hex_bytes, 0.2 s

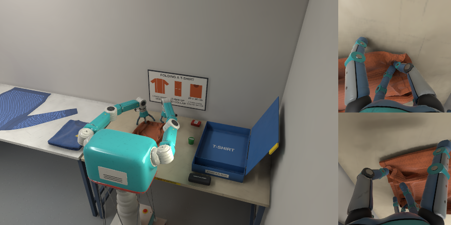R -35 1399 1847, -2 99 13, -95 2 -31, 37, tips 0 -26 123, 96 0 109, 0 25 123, -96 0 108. L -212 1435 1887, 13 99 2, -19 0 98, 0, tips 0 6 125, 76 0 122, 0 -6 123, -75 0 122. Base. Camera 1456, 0 58 82, 100 1 0

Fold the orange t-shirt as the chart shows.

8097E580C7C67FC658B50800800800800800800800800800800800800800800800800800800FFF800800800800800800800800800800800800800800800
